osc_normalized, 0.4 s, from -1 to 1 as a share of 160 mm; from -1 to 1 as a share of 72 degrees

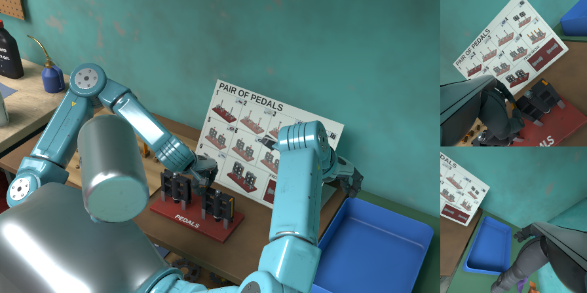R 422 -340 361, 0 0 -100, 97 -26 0, 96, tips 15 -12 123, 21 106 124, 4 106 125. L 490 51 112, 4 0 -100, -99 -16 -4, 6, tips 17 -32 107, 18 -60 109, 7 -44 64. Base. Camera -293 -671 1067, 61 52 -60, 66 -75 1

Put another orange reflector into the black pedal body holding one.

[0.000, 0.000, 0.000, 0.000, 0.000, 0.000, -1.00, 0.000, 0.000, 0.000, 0.000, 0.000, 0.000, 0.000, 0.000, 0.000, 0.019, 0.097, 0.243, 0.000, 0.000, 0.000, 0.71, -0.004, 0.041, 0.006, -0.005, -0.044, -0.005, 0.000, 0.003, 0.013, 0.000, 0.000, 0.000]
